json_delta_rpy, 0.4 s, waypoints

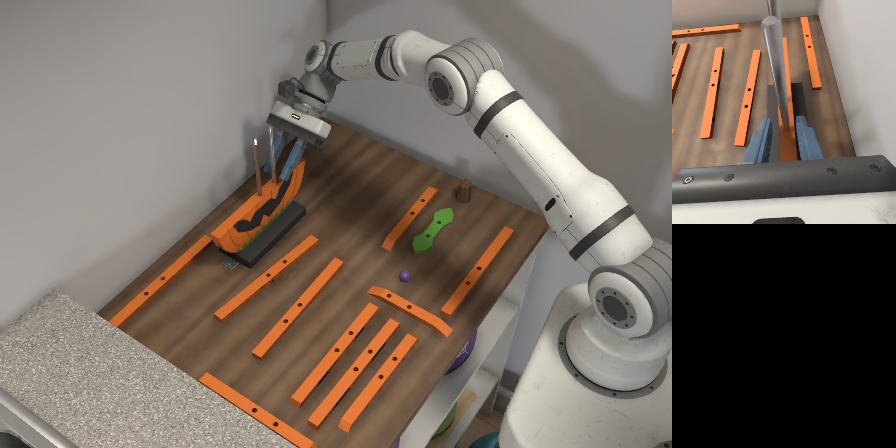R 733 -110 130, 9 74 -67, 99 -11 0, 28. Base. Camera 106 820 1168, 32 -60 -73, -88 -48 0

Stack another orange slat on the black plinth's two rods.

{"arm": {"position": {"x": -60.0, "y": 16.5, "z": -21.5}, "rotation": {"roll": -10.7, "pitch": 1.3, "yaw": 0.2}}, "base": {"forward": 0.1, "left": 0.0, "turn_left": 0.0}}
